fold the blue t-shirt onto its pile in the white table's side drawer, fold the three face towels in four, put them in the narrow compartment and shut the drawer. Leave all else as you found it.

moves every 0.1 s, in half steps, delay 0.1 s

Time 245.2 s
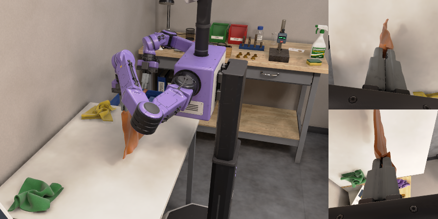C527 R477678641487590459595500470002e507644743 L459678585500600500405500531006e486643508

R458580521e509558505 L457580512e483510507
R444584525e507556504 L443582516e471508514
R439586528e510558503 L436584518e463510518
R435586529 L434584520e463512520
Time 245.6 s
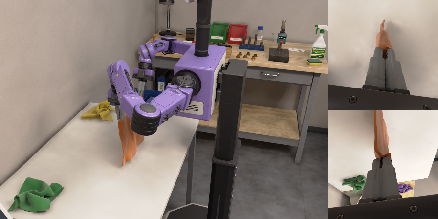C527 R470690644487590459595500470002e508653744 L452690587501600500405500531006e483645510

R434586530 L432584519e460514523
R430584531503502503500 L427582520501498504500e457514525
R423582533505504506500 L420582522502498507500e456516529
R419582534504504507500e502530494 L415580525503500509500e457520531
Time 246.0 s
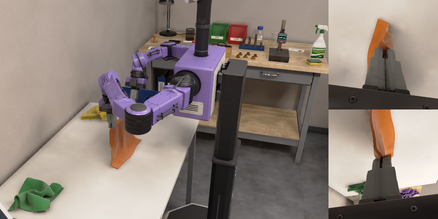C527 R460702648486590460595501469002e508661743 L442703590500600500405500530006e477647514

R416582535504504507500e500540487 L413580526503500511500
R414582537505504510500e498538485 L413580526503500511500
R414582537505506510500e498544480 L413580526502500513500
R414582537505506510500e494540477 L411580526502500513500
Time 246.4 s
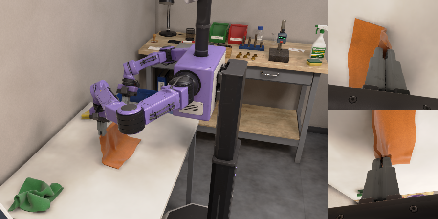C527 R447714652482590461594505468002e508667740 L429714594496600502405495530006e470650519

R416582537505506510500e494538477 L413578526502500513500
R418576536505506510500e494534477 L415572525503500511500
R423568533505504510500e491530474 L422566525503500511500
R428562533505504510500 L424560523503500511500
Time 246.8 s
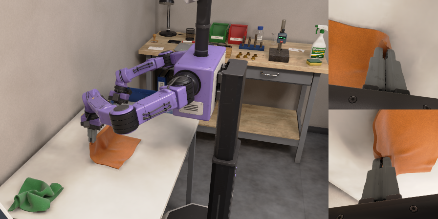C527 R434725656477590463593510465002e506672736 L416726598491599503405490530006e464654526

R430558533505504510500 L427556522502500513500
R432558532503506509500 L429556522502500513500
R430558533503506509500e488524469 L429554522503500511500
R430556533505506510500e487524467 L429556522503500511500
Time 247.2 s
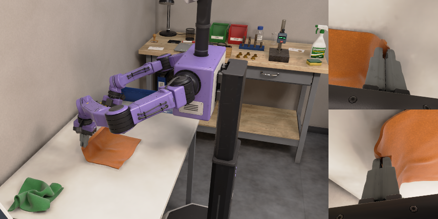C527 R424734659472589464592514464002e504675731 L405734602485599505406484530005e459658532

R430556533505506510500e486524462 L429554521503500511500
R434550530506506508500e484518462 L432548519503500511500
R439542530504504507500 L436540518503500511500
R441536528504504507500 L439534517
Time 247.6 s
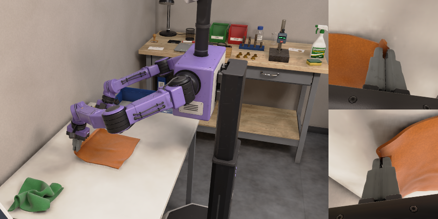C527 R413741662468588466591519462002e501678725 L395741605481598507407480530005e456662539

R443534529504504507500 L440532518502500509500
R443534529504504507500 L440530518502500509500e487526544
R448532528505504506500 L443528516502500509500
R462524524 L459520513
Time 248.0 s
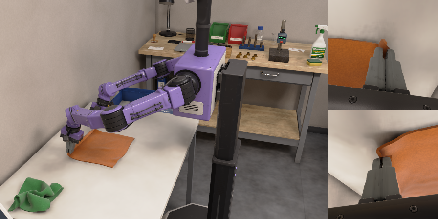C527 R405746665464588467589522461002e498679719 L386746608477597508408476530005e453665546

L475514507
R492508514
hold
hold
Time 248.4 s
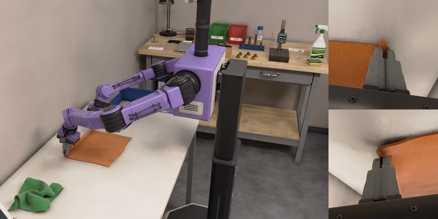C527 R402747666463587468589523460002e497679716 L383747609476597509408475529005e453666549

hold
hold
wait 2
R503488509 L504484501498500499500
R504472507501500498500 L506470502499500498500
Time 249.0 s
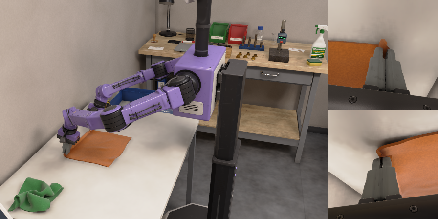C527 R402747666463587468589523460002e497679716 L383747609476597509408474529005e453666549

R507458506501498496500e501488517 L509456505497500495500
R511452503500498494500 L513450504497500495500
R525446499498496491500 L527444500496500493500
R541440496498496491500 L542438494497500491500
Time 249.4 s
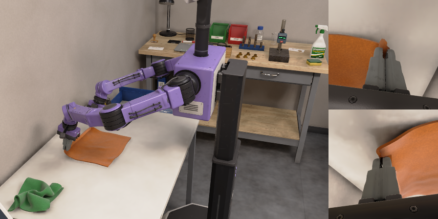C527 R403740666466588468590521461002e497677719 L385740609478597507407477530005e452663547

R555436489497494489500 L554436487495500488500
R565438486497494489500e517480547 L563436483495500488500e515472458
R572448484497494489500e518486543 L572448482496500486500
R579462482498494487500e525492543 L580462478496500486500
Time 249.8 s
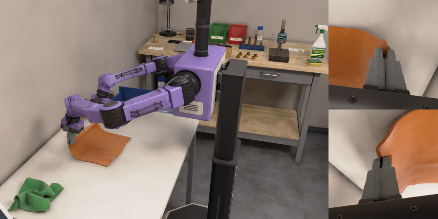C527 R412731664471589465592516463002e499674726 L393731607484599505406483530005e454658541

R585474480498494487500e525494541 L584472477496500486500
R587482480498494487500 L587482476496500486500
R583500481497496489500 L582498479495500488500
R576516483497496491500 L575516481495500490500
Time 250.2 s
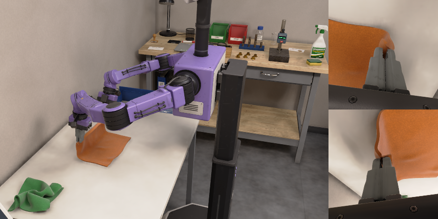C527 R424727660477590463593510466002e503673732 L406727604490599504405489530005e458656534

R567532485497496491500 L568532483497500491500
R565540486e525522516 L566540482497500491500
R563544485498496493500 L563542483
R563544485498498493500 L563542483498500493495
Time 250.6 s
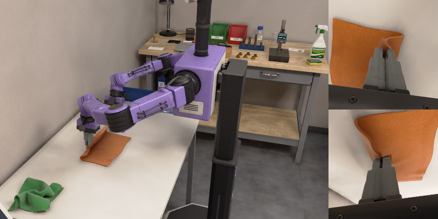C527 R433731658481590462594506467002e505674734 L414731601494600502405494530005e460656531

R557544486498496493500 L555542483498500493500
R550546488 L548546485498500493500e512516489
R541548489500496494500 L541548487498500493500e511520491
R534548489500498494500 L535548488498500493500
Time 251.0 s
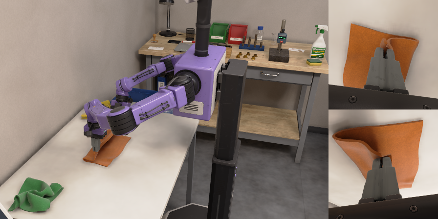C527 R441738656484590460595503468002e509677736 L423738599497600501405497530004e462657528

R525534493 L526534491
R516520494
hold
L502502499
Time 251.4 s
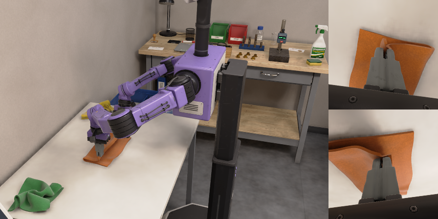C527 R445743654486591460595501469002e510679736 L427743598500600501405499530004e463660527

hold
hold
R509506498500498500500 L502508499
R516512496500496500500e508512500 L507514498498498499500
R523518494 L509522497498496499500
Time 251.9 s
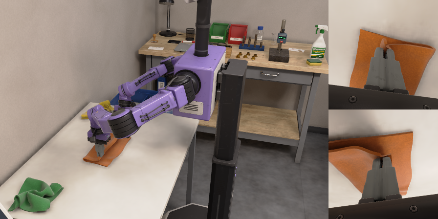C527 R445744654487591460595501469002e510679736 L427744598500600501405500530004e463660527

R525518495501496498500 L509524497
R525520493501496498500 L509524497500494500500
R525520495501496498500 L509524497
R520520496500496500500 L509524497
